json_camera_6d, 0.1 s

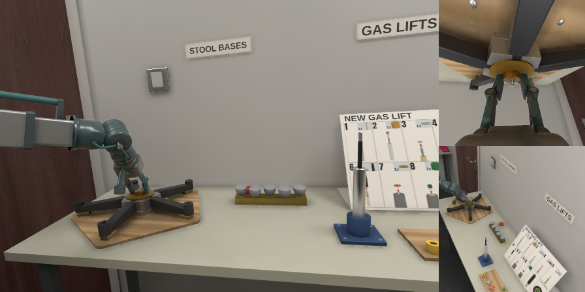R -258 137 852, 6 71 70, -100 7 1, 33. Base. Camera 343, -7 -98 -17
{"arm": {"position": [-0.258, 0.137, 0.852], "rotation": [0.046, 0.701, -0.712, -0.997, 0.072, 0.006], "gripper": 0.033}, "base": [0.000, 0.000, 0.000]}

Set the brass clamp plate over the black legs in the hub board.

{"arm": {"position": [-0.258, 0.138, 0.852], "rotation": [0.048, 0.701, -0.712, -0.997, 0.075, 0.006], "gripper": 0.047}, "base": [0.000, 0.000, 0.000]}
